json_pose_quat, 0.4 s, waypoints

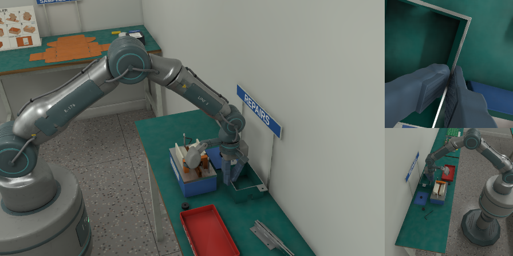R 663 77 54, -1 0 -100, -99 -17 1, 2. Base. Camera 438 -901 898, 9 84 -53, 99 -13 -3
{"arm": {"position": [0.663, 0.077, 0.054], "rotation": [0.004, 0.764, -0.646, -0.005], "gripper": 0.002}, "base": [0.000, 0.000, 0.000]}

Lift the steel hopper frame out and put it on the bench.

{"arm": {"position": [0.663, 0.077, 0.053], "rotation": [0.002, 0.767, -0.642, 0.000], "gripper": 0.017}}
